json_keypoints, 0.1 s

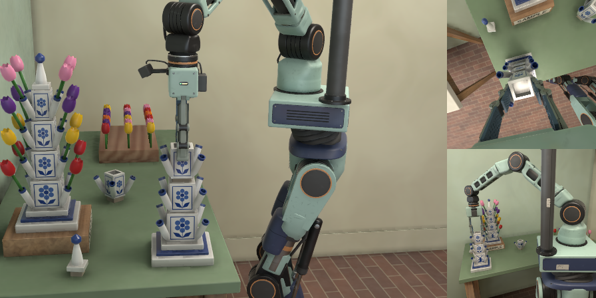R 245 561 258, 0 0 -100, 30 -95 0, 49. Base. Camera -75 1792 643, 17 -94 -29, -98 -19 3
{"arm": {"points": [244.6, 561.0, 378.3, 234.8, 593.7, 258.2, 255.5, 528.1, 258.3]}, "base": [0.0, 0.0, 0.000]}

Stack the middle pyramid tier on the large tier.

{"arm": {"points": [244.6, 560.1, 371.5, 236.2, 588.4, 251.4, 254.1, 531.7, 251.6]}}
